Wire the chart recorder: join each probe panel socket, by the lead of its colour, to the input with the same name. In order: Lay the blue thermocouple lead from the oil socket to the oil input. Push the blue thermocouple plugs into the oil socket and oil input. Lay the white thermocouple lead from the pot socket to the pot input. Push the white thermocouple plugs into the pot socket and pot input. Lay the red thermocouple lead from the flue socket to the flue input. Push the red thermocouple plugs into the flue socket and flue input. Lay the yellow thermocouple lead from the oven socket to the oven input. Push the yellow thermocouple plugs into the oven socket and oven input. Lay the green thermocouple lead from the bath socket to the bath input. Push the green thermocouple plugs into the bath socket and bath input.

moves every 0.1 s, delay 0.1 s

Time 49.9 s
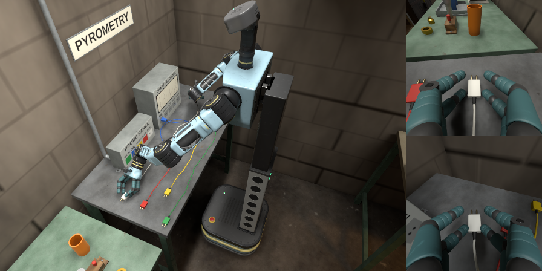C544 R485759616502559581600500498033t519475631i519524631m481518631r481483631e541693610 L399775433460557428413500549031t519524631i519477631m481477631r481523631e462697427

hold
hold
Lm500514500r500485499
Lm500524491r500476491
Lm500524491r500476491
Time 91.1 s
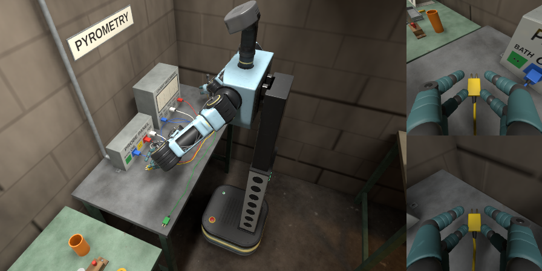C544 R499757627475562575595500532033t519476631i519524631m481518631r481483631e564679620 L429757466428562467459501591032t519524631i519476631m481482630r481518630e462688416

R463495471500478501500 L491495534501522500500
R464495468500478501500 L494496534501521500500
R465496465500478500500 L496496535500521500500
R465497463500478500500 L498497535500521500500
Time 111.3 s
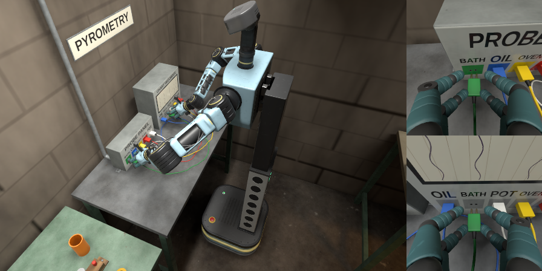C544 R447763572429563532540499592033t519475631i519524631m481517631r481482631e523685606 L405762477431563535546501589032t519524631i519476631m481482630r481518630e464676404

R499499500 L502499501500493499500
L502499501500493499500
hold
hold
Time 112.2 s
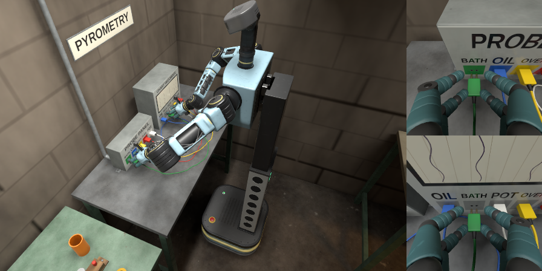C544 R446763572429563532540499592033t519475631i519524631m481517631r481482631e523685605 L405762477429564530540500592032t519524631i519476631m481482630r481518630e463676406

R496499502 L496499503
R495499502 L496499503
R495499503 L495499503
R495499503 L495499503
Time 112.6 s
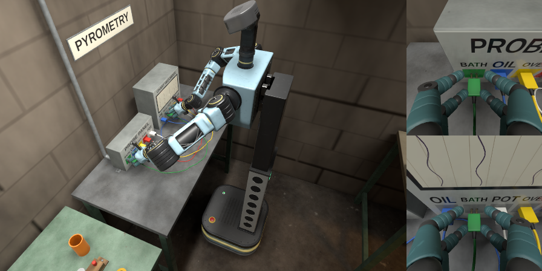C544 R444763573429563532540499592033t519475631i519524631m481517631r481482631e522684605 L403762478429564531540500592032t519524631i519476631m481482630r481518630e462676408

R495499503 L494499503
R494500503 L494500503
R494500503
hold
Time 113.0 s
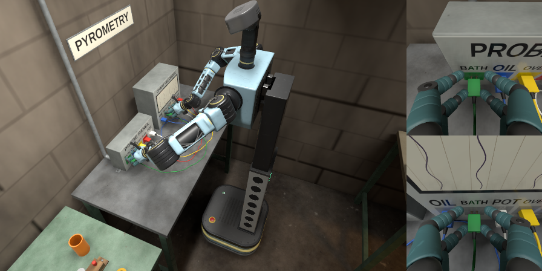C544 R443762574429563532540499592033t519475631i519524631m481517631r481482631e522684605 L401762478429564530540500592032t519524631i519476631m481482630r481518630e461676409

hold
R498500502
hold
Rm500482493r500517493 Lm500518493r500482493
R499500501m500494498r500506498 Lm500506498r500494498
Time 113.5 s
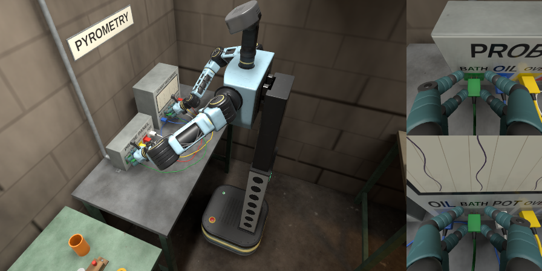C544 R442763574429563531540499592033t519475631i519524631m481518631r481482631e522684604 L401762479429564530540500592032t519524631i519476631m481482630r481518630e461677409

Rt500499500i500501500m500501500r500499500 L499500501t500501500i500499500m500499500r500501500
R500500501t500496500i500504500m500503500r500497500 L500500500t500504500i500496500m500497500r500503500
R502500500t500497500i500503500m500503500r500496500 L502500499t500503500i500498500m500497500r500503500
R507501498t500499500 L506501498
R510502496m500503500r500497500 L510502496i500498500
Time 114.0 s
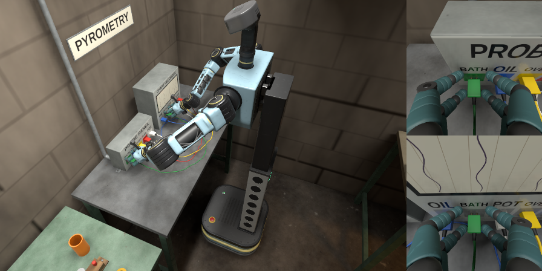C544 R442763574429563531540499592038t519473631i519527631m481521631r481479631e522684605 L401762479429564530540500592036t519527631i519475630m481479630r481521630e461677409

R513503495499499500500m500506500r500495500 L513503495i500499500m500495500r500505500
R513502496 L513502495
R510502498 L509501497m500496500r500504500
R505501499 Lr500503500
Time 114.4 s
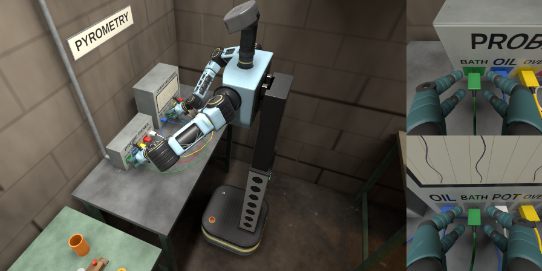C544 R445764573429563531539500592038t519473631i519527631m481526631r481474631e523685605 L404764477429564530540500592038t519527631i519473631m481475631r481524631e462677407

Rr500499500 Lm500498500
L501500500501500500500
hold
hold
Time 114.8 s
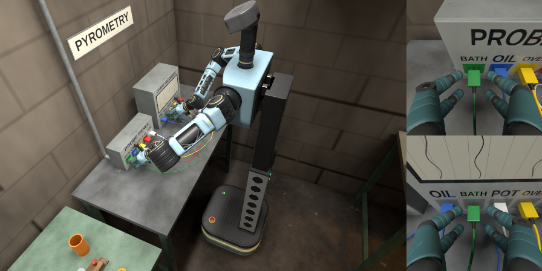C544 R446764573429563530539500592038t519473631i519527631m481527631r481473631e523685606 L405764477429564531540500592038t519527631i519473631m481473631r481527631e463677407

hold
Lt500494500i500506500m500508500r500492500
Lm500514501r500487501
Lm500514501r500486501
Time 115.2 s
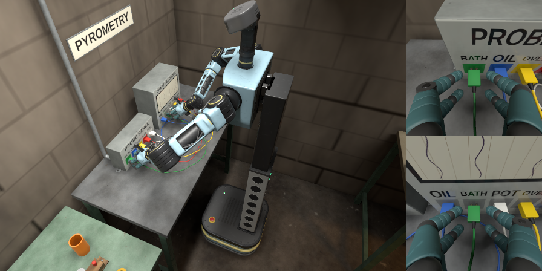C544 R446764572429563530539500592038t519473631i519527631m481527631r481473631e523685606 L405764477429563531540499592035t519526631i519474631m481474631r481526631e463677407

Lm500515499r500485499
hold
hold
Lm500505499r500494499
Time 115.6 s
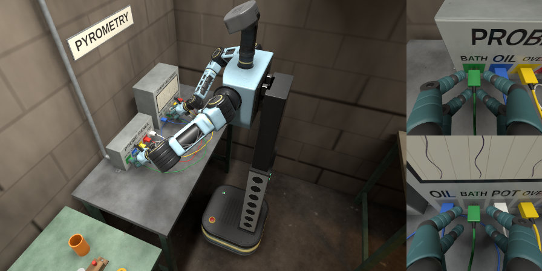C544 R446764573429563530539500592038t519473631i519527631m481527631r481473631e523685606 L405764477429563531540499592026t519521631i519479631m481490631r481510631e463677407

Lm500508498r500491498
Lm500511496r500488496
Lm500514494r500486494
Lm500516492r500485492
Lm500518490r500483490
hold
Rt500506500i500494500m500493500r500507500
Rm500485500r500515500
Rm500485500r500515500
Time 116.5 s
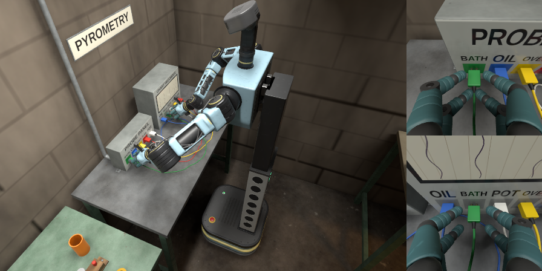C544 R446764573429563530539500592036t519474631i519526631m481526631r481474631e523685606 L405764477429563531540499592026t519521631i519479631m481491631r481509631e463677407

Rm500485499r500515499
hold
hold
Rm500495498r500507498
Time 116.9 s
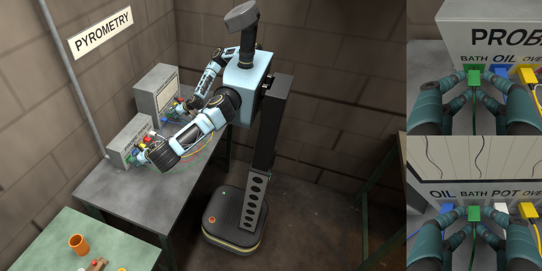C544 R446764572429563530539500592027t518479631i519522631m481510631r481490631e523685606 L405764477429563531540499592026t519521631i519479631m481491631r481509631e463677407

Rm500492497r500510496
Rm500489495r500513494
Rm500487494r500515493
Rm500485493r500517491
Rm500483491r500519489
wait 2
R497499502 L497499502
R493499504 L492499504
R488499506 L488499506
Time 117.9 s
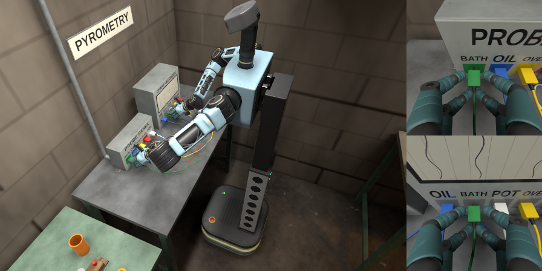C544 R446764573429563530539500592026t518479631i519521631m481509631r481491631e523685605 L405764477429563531540499592026t519521631i519479631m481491631r481509631e463677407

R485500507 L485500507
R482501509 L482500509
R480501510m500496500r500505499 L481501509
R481501510m500493500r500507499 L481500509m500503500r500497500
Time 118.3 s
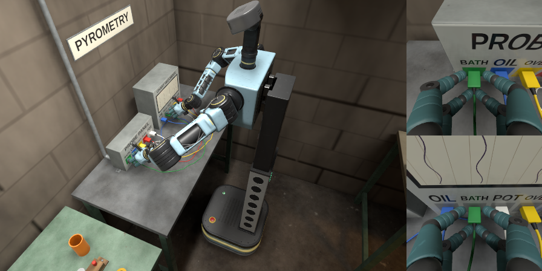C544 R444764573429564530539500592026t519479631i519521631m481509630r481491630e522685605 L403764478430564531540499592026t519521631i519479631m481491630r481509630e461677409

R479501510m500490499r500509499 L479500510m500506500r500494500
R479501510501500502500m500488498r500511498 L478501510m500508500r500492500
Rm500486497r500513497 L479501510m500511499r500490499
R484501508m500484496r500515495 L484501507m500513498r500488498
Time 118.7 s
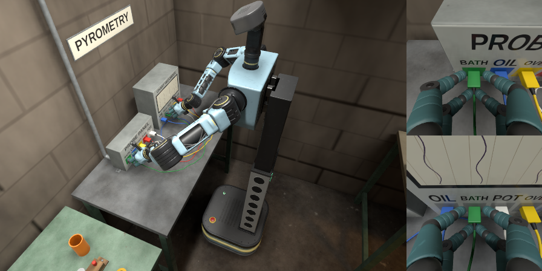C544 R444764573430565530539500592026t519479631i519521631m481509631r481492632e521685604 L403764478430565531540499592026t519521631i519479631m481491631r481509631e461678411

R490501505 L489501505m500515497r500486496
R495501503 L495501503
R499501501 L499501501
R502501500m500496495r500504495 L501501500m500503496r500496496
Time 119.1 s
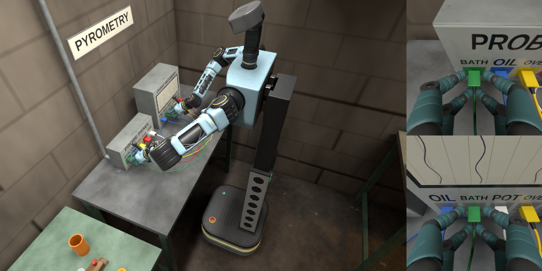C544 R444763573429564530539500592026t518479631i519521631m481509633r481491633e522684605 L404763477430565530540500592026t519521631i519479631m481491633r481509633e461677409

R503502499m500499496r500503496 L503501500m500501496r500497495
R503501499m500500497r500503496 Lm500499497r500498496
Rm500496495r500508494 Lm500504495r500494494
Rm500492495r500510494 Lm500509494r500492495
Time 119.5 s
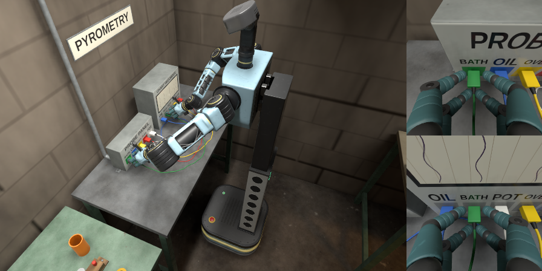C544 R444764573429563530539500592026t519479631i519521631m481510630r481490630e523685605 L403764478429564531540499592026t519521631i519479631m481489631r481509630e462677408

Rm500489495r500513494 Lm500513494r500489496
hold
Rt500496500i500503500m500512502r500486502 L504498499t500504500i500496500m500488502r500514502
Rt500491500i500509500m500526501r500472502 Lt500509500i500490500m500474501r500528501
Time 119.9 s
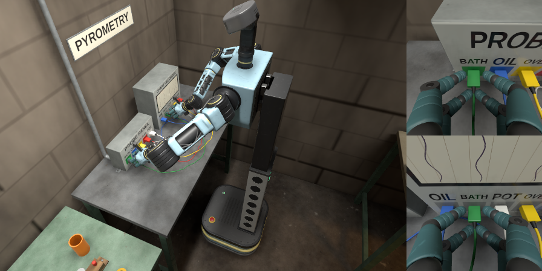C544 R445764573428563530539500592027t518479631i519522631m481510629r481492629e523685605 L404764478429563531540499592026t519521631i519479631m481490630r481508629e462677407

R504497499m500529501r500469501 L504497498m500471500r500529500
R505491499m500514500r500485500 L505490498m500486500r500514500
R508482498t500498500m500502500r500498500e501489507 L507482498m500498500r500502500
R516471497m500496500r500504500 L515471497m500504500
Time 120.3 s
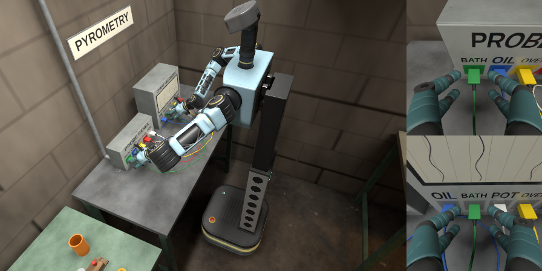C544 R446762572428563530539500592043t519470631i519530631m481534631r481466631e524685606 L405762477429563531540499592044t519530631i519470631m481466631r481534630e463677406

R526462496 L525463496r500497500
R539460498 L538460496m500502500
R549462501500501500500 L547462497499500500500r500499500
R552468504500501499500 L550466498499500499500
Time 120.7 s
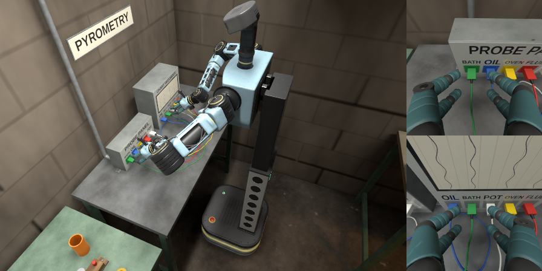C544 R456750571428563530539500592044t518470631i519530631m481531631r481469631e528678612 L414750475429563531540499592045t519530631i519469631m481469631r481531631e467671399

R548472504 L547471499
R539479504 L538477500
R529484503 L528484500
R517490502500501500500 L516491499
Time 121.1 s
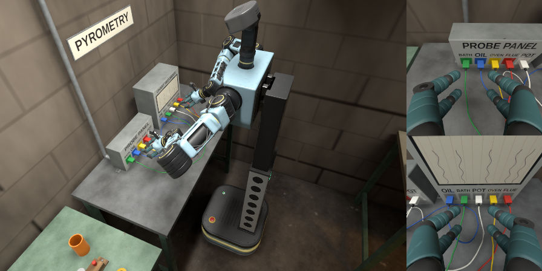C544 R472740573429564530539500592044t519470631i519530631m481531631r481469631e539673618 L430740475430564530539500592045t519530631i519469631m481469631r481531631e474667393

hold
R503499500
hold
hold
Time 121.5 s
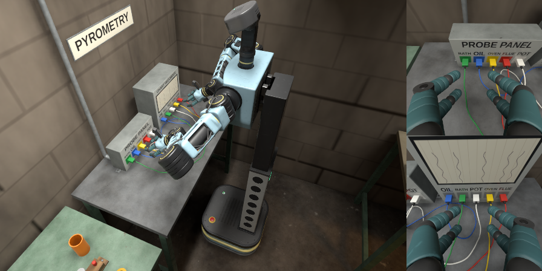C544 R474739573429564531540500592044t519470631i519530631m481531631r481469631e542672620 L432739475430564530540500592045t519530631i519469631m481469631r481531631e475666391

hold
hold
hold
hold
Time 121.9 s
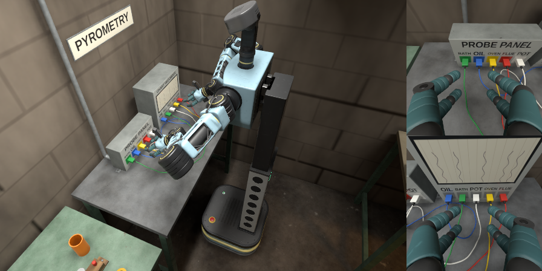C544 R475739573429564531540500592044t518470631i519530631m481531631r481469631e542673620 L432739475430564530540500592045t519530631i519469631m481469631r481531631e475666391

hold
hold
hold
hold
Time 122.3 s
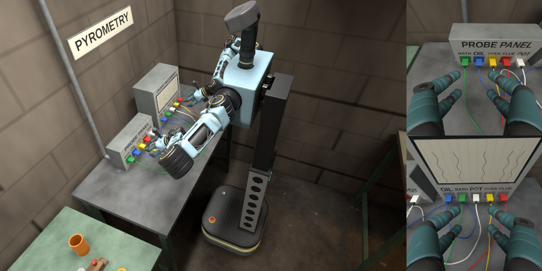C544 R475739573429564531540500592044t518470631i519530631m481531631r481469631e542673620 L432739475430564530540500592045t519530631i519469631m481469631r481531631e475666391

done
